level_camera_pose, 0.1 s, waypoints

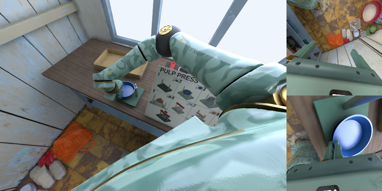R -143 510 314, 12 97 23, 40 -25 88, 5. L -599 227 -122, 0 100 0, -88 0 -47, 110. Base. Head -28 58. Camera 557, 0 85 53, 100 0 0
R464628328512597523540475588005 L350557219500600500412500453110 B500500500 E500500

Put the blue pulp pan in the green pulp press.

R464627329512597523541474587020 E501500
